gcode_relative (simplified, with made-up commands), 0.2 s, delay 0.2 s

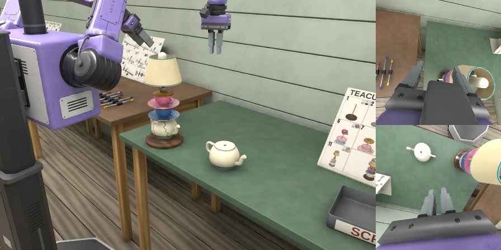R 529 -326 388, 0 -1 -100, -29 96 -1, 17. L 503 -3 388, 62 -25 -74, -30 -95 7, 75. Base. Camera -458 -942 594, 74 55 -40, 60 -80 0

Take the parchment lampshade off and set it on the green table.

T1 G91 G1 X5.7 Y26.5 Z3.6 A-1.5 B-0.5 C3.9 S16.6
T2 G91 G1 X4.1 Y-1.5 Z-4.5 A-2.5 B-4.5 C-6.3 S75.0
